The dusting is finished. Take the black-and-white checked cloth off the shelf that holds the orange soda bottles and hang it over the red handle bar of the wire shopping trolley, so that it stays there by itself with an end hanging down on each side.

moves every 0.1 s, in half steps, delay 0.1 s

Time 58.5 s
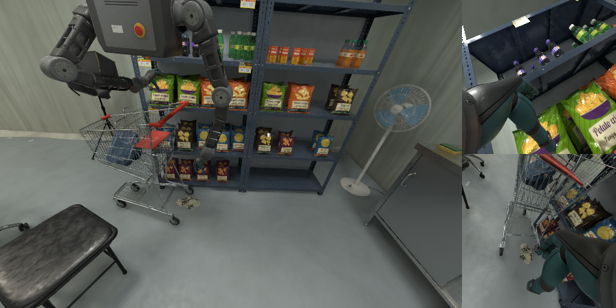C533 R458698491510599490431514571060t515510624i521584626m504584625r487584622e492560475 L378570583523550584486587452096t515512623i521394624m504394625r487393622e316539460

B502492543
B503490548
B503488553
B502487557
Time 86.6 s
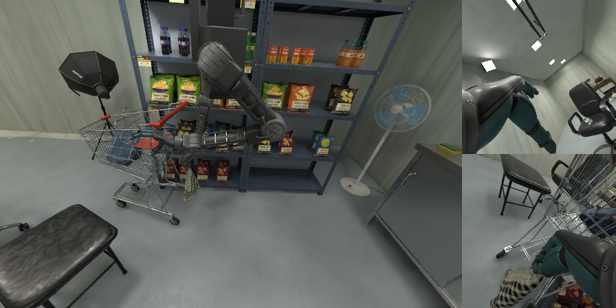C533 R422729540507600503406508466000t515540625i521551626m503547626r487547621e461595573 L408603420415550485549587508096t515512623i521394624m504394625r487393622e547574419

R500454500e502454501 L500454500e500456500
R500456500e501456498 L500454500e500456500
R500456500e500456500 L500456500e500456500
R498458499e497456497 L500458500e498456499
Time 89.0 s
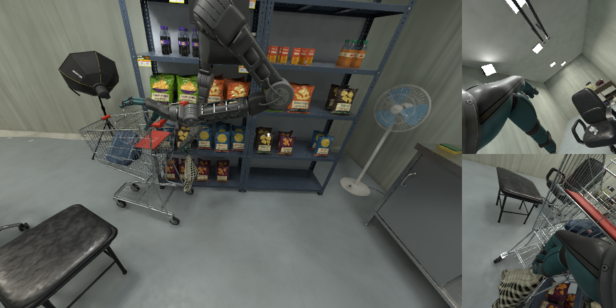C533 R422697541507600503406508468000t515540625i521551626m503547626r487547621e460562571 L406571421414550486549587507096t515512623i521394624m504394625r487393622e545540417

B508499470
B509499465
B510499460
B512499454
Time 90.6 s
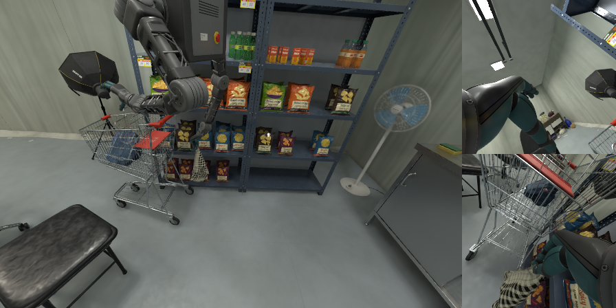C533 R437697568507600498405508530000t515541625i521551626m503547626r487547621e485562569 L353571481423550540544587477096t515512623i521394624m504394625r487393622e462541396

R500500500502500501500 B535521410
B535524409
R498500499 B534527408
B532529407
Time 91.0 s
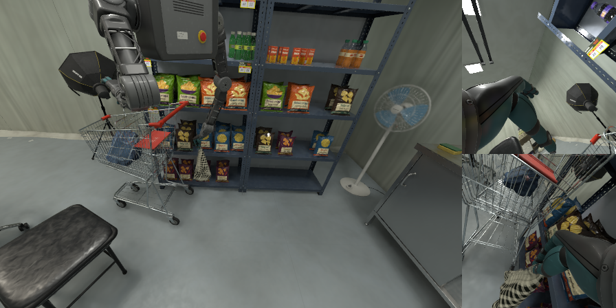C533 R442697570506600496415507553000t515541625i521552626m503547626r488547621e489562559 L339571506435550558537587467096t515512623i521394624m504394625r487393622e424541397

R501500498 B531531406
B529533406
B526536406
B523536407
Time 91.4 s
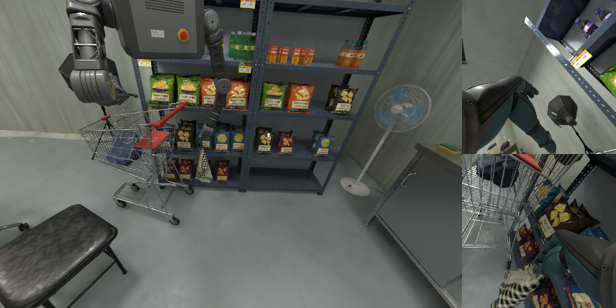C533 R447697567505600495432507573000t515541625i521552626m503547626r487547621e489562543 L330571531452549573527587458096t515512623i521394624m504394625r487393622e384541404

B520537408
B517537410
B515536411
B512535413
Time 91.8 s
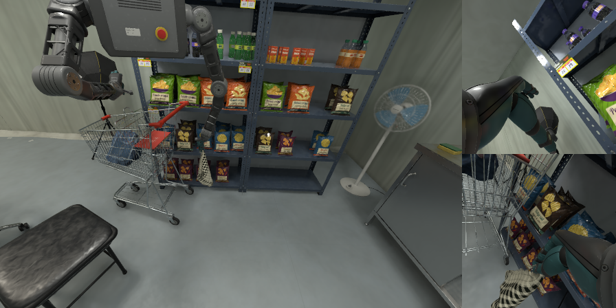C533 R450697557504600494453507588000t515541625i521552626m503547626r488547621e485562524 L328571553472550582515587453096t515512623i521394624m504394625r487393622e347541416

B509534416
B506532419
B504530421
B502528424
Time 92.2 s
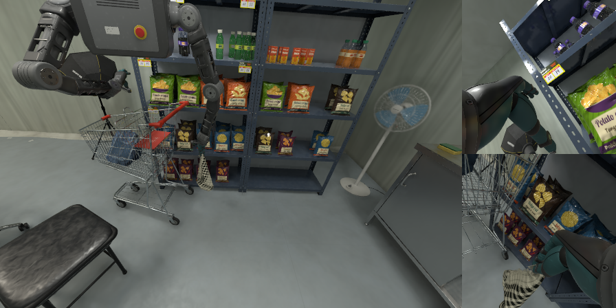C533 R451697542502600493478507597000t515542625i521552626m503547626r488547621e475562499 L333571570495550587502587450096t515512623i521394624m504394625r487393622e312541435

B501526428
B499524432
B498521436
B498519440
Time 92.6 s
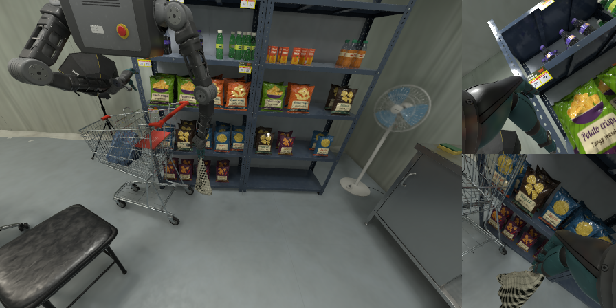C533 R451697530500600493496507600000t515542625i521552626m503547626r488547621e469562485 L340571579510550586493587451096t515512623i521394624m504394625r487393622e298541447

B497516444
B497514449
B497512454
B497510459
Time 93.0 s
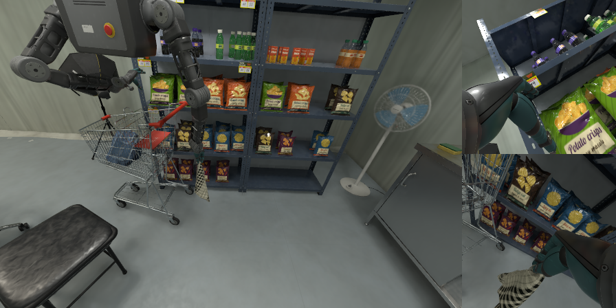C533 R450697518499600493511507599000t515542625i521552626m503547626r488547621e461562471 L348571584524550583485587452096t515512623i521394624m504394625r487393622e286540460

B497509464
B498507469
B498505474
B498504480
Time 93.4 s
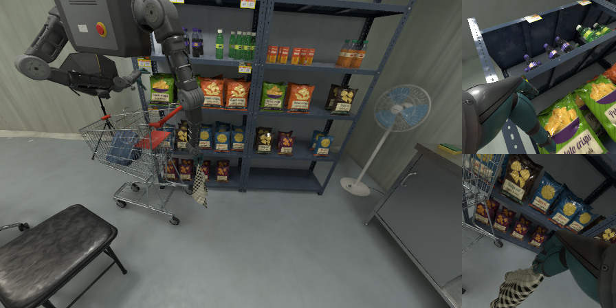C533 R449697510499600493522507597000t515542625i521552626m503547626r488547621e455562462 L355571586533550580481587454096t515512623i521394624m504394625r487393622e280540470

B498503486
B499502492
hold
hold
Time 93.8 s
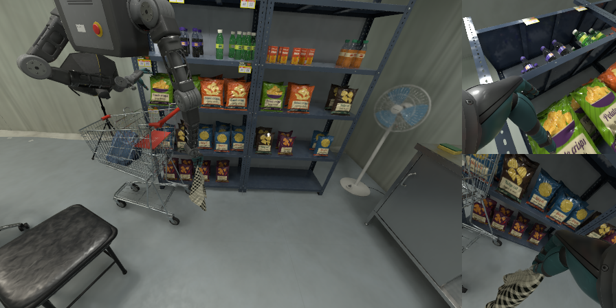C533 R449697506498600493526507596000t515542625i521552626m503547626r488547621e452562458 L358571586536550579479587455096t515512623i521394624m504394625r487393622e278540474

hold
hold
hold
hold
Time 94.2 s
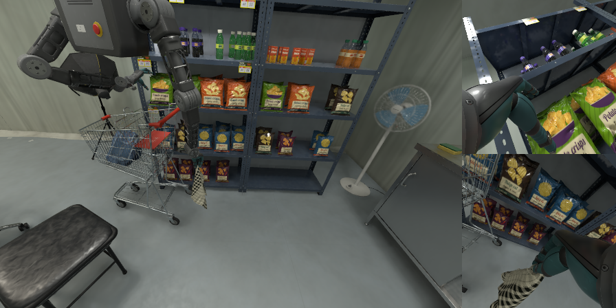C533 R449697506498600493526507596000t515542625i521552626m503547626r488547621e452562458 L358571586536550579479587455096t515512623i521394624m504394625r487393622e278540474

hold
hold
hold
hold
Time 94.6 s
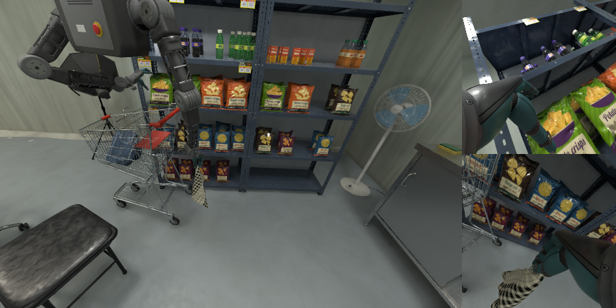C533 R449697506498600493526507596000t515542625i521552626m503547626r488547621e452562458 L358571586536550579479587455096t515512623i521394624m504394625r487393622e278540474

hold
hold
hold
hold
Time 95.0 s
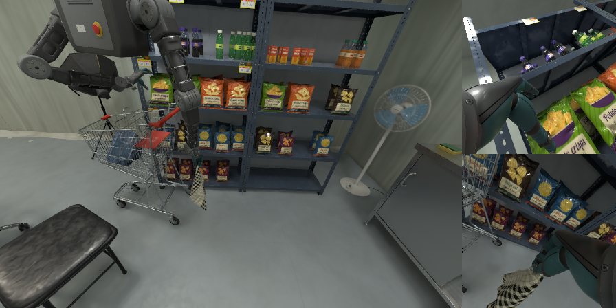C533 R449697506498600493526507596000t515542625i521552626m503547626r488547621e452562458 L358571586536550579479587455096t515512623i521394624m504394625r487393622e278540474

hold
hold
hold
hold
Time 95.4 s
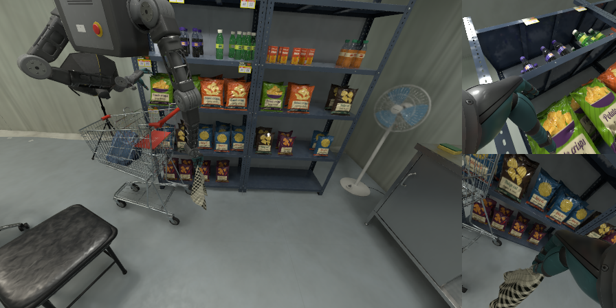C533 R449697506498600493526507596000t515542625i521552626m503547626r488547621e452562458 L358571586536550579479587455096t515512623i521394624m504394625r487393622e278540474

hold
hold
hold
hold
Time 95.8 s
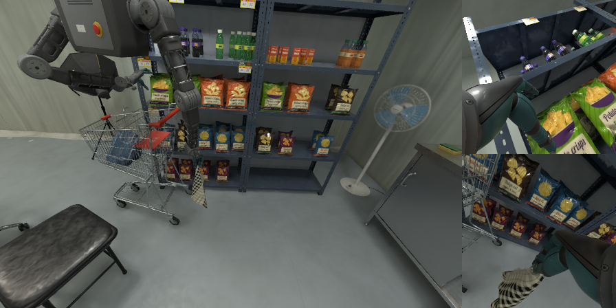C533 R449697506498600493526507596000t515542625i521552626m503547626r488547621e452562458 L358571586536550579479587455096t515512623i521394624m504394625r487393622e278540474

hold
hold
hold
hold
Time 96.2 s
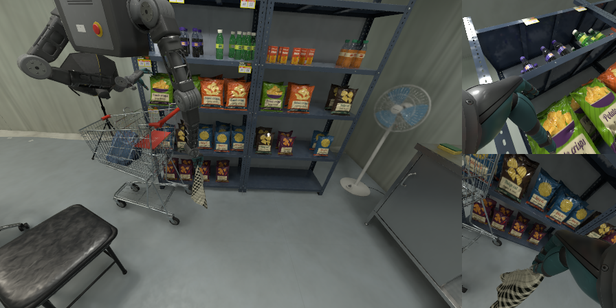C533 R449697506498600493526507596000t515542625i521552626m503547626r488547621e452562458 L358571586536550579479587455096t515512623i521394624m504394625r487393622e278540474

hold
R507486504500494500500
R515470507500486500500
R526452509502478501500
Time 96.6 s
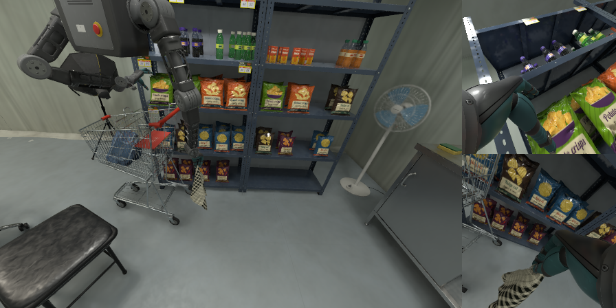C533 R449696506499600493525507597000t515542625i521552626m503547626r488547621e453561457 L358571586536550579479587455096t515512623i521394624m504394625r487393622e278540474

R529440512502472501500
R534426519504466501500
R539418523504462501500
R541412522503460503500
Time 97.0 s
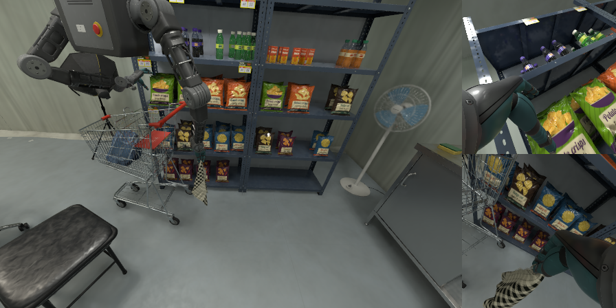C533 R455684509500600494507506600000t515542625i521552626m503547626r488547621e466554450 L358571586536550579479587455096t515512623i521394624m504394625r487393622e278540474

R541412522502460501500
R540410521503460503500
R537410521503460503500
R533408520502460501500
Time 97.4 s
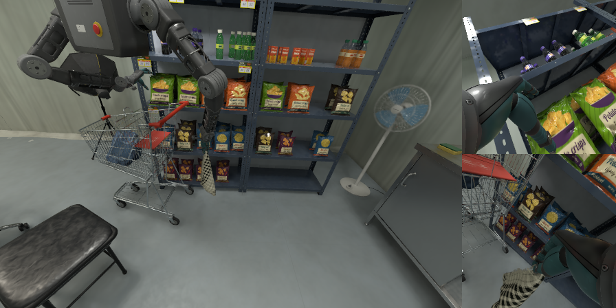C533 R463667513501600496479504598000t515542625i521552626m503547626r488547621e484540449 L358571586537550579479587455096t515512623i521394624m504394625r487393622e278540474

R532406524502460501500
R529404525503460503500
R524404521502458504500
R520400523503458503500
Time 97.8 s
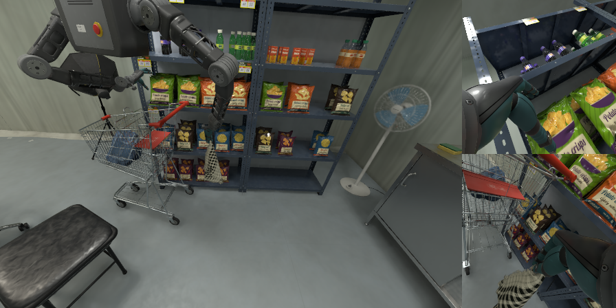C533 R470648517501600498453503588000t514542625i521552626m503547626r488547621e494527447 L358571586537550579479587455096t515512623i521394624m504394625r487393622e278540474

R519396527502460501500
R515394523502460501500
R510392525502462501500
R505390525502468501500
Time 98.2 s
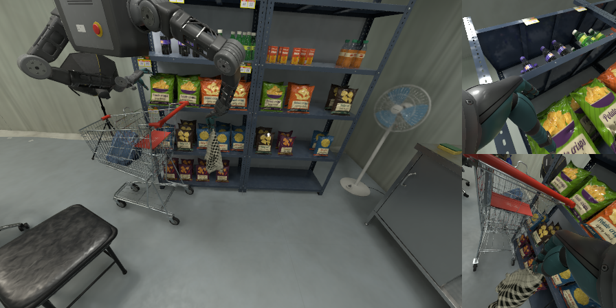C533 R473627522501600499430501571000t514542625i521552626m503547626r488547621e499515445 L358571586536550579479587455096t515512623i521394624m504394625r487393622e278540474

R499388526502474501500
R495386525502480501500
R489386525499484502500
R485386524499484502500
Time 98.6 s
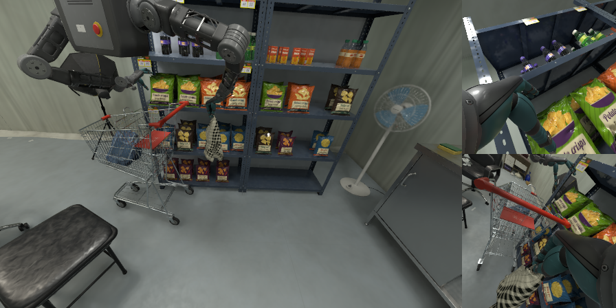C533 R474605527500600501417500556000t514542625i521552626m503547626r488547621e502504444 L358571586536550579479587455096t515512623i521394624m504394625r487393622e278540474

R481386526499484502500
R475388523500486500500
R469390524500486500500
R468390522500486500500
